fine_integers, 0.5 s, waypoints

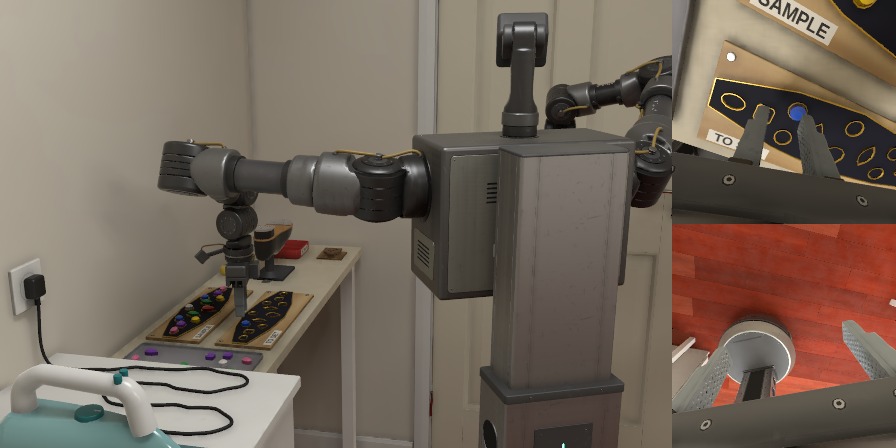R 513 -320 223, 0 0 -100, 0 -100 0, 110. L 447 489 62, 1 0 -100, 98 -22 1, 30. Base. Camera -1220 582 679, 95 -18 -24, -19 -98 -2
51346,-31998,22251,-31402,0,12,11000,44707,48942,6168,24469,19646,77,3003,0,0,0

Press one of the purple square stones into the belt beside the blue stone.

51379,-31929,22230,-31409,0,2,11000,36450,53614,6168,25776,17877,-3,3003,-4,0,-7
